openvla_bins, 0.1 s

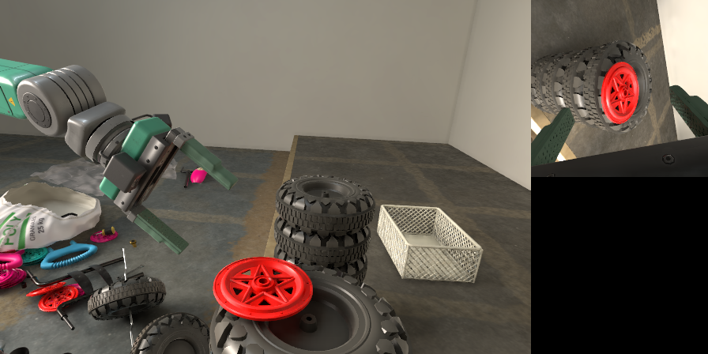R -81 45 423, 77 64 -2, 58 -71 -39, 110. Camera 610, 3 -95 -32

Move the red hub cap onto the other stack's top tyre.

128 131 129 126 133 123 162
